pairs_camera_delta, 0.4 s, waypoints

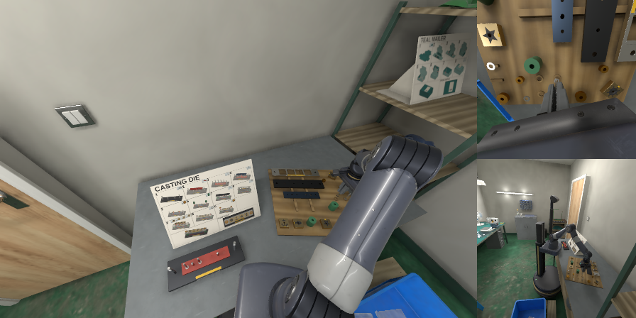R 514 159 794, 0 71 71, -24 -69 69, 5. Base. Head 9 45. Camera 765, 0 -71 -71

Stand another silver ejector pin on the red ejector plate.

position x=-140 y=-2 z=-51 rotation rx=-1.3 ry=+0.2 rz=-0.1 grip=-5 | base forward=+0 left=+0 turn_left=+0.0 | head pan=+0.1 tilt=+0.0
